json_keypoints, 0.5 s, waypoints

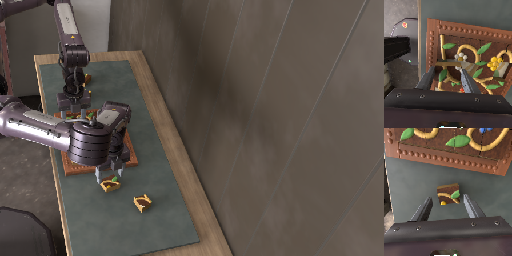R 419 -217 66, 0 0 -100, 98 18 0, 69. L 356 60 82, 0 0 -100, 100 -1 0, 56. Base. Camera 96 -1156 1245, 40 63 -67, 91 -38 18
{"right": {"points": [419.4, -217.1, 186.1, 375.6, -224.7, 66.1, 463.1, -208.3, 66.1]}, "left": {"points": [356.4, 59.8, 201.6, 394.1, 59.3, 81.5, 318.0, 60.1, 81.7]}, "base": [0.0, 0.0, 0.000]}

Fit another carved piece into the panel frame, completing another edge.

{"right": {"points": [420.0, -218.6, 183.9, 375.7, -226.8, 64.1, 463.2, -210.3, 63.7]}, "left": {"points": [356.7, 61.7, 201.4, 389.7, 61.1, 81.3, 323.0, 62.0, 81.5]}, "base": [0.0, 0.1, 0.000]}
